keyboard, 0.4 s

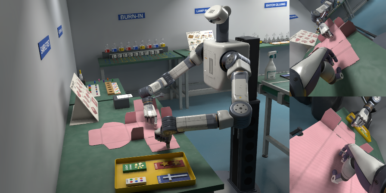R 4 739 1644, -1 100 0, 20 0 -98, 37, tips 15 11 112, 15 82 113, 6 43 74, -10 41 66, -22 39 59. L 61 717 1351, -4 98 18, 20 18 -96, 10, tips 18 -29 106, 18 -64 107, 6 -43 75, -10 -40 66, -21 -39 60. Base. Camera 1544, -2 31 95, 100 7 0

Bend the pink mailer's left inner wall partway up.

R> x1 L> f12
